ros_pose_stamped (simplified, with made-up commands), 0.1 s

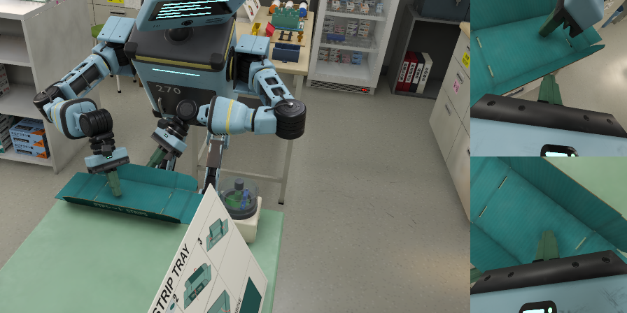R 615 -43 17, 32 35 -88, 76 -65 1, 0. L 493 16 36, 56 -44 -70, -62 -79 1, 0. Base. Camera 1519 444 824, -82 -13 -56, -20 98 6
right_pose: {position: {x: 0.6152, y: -0.0425, z: 0.0169}, orientation: {x: -0.881, y: -0.405, z: -0.223, w: 0.096}}
right_gripper: {position: 0.0000}
left_pose: {position: {x: 0.4932, y: 0.0164, z: 0.0358}, orientation: {x: 0.873, y: -0.299, z: 0.364, w: 0.129}}
left_gripper: {position: 0.0000}
base: {forward: 0.0000, left: 0.0000, turn_left: 0.000}

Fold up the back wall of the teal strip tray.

right_pose: {position: {x: 0.6149, y: -0.0432, z: 0.0091}, orientation: {x: -0.883, y: -0.405, z: -0.217, w: 0.096}}
left_pose: {position: {x: 0.5138, y: 0.0151, z: 0.0428}, orientation: {x: 0.894, y: -0.287, z: 0.326, w: 0.107}}
